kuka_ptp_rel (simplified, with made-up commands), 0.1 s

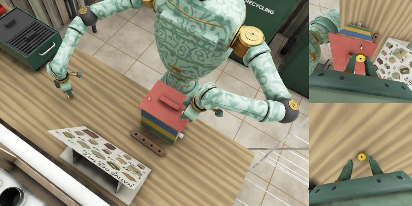R joints 66 50 -77 61 102 -84 -115, 528 -438 57, 0 0 -100, 49 87 0, 46. L joints 90 54 -75 121 -115 104 125, 407 174 307, 1 -26 -96, 100 1 1, 25. Torso joints 344. Base. Camera 853 245 1175, -42 -21 -88, -55 83 7

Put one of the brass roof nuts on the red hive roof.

L: GRIP(17.3)
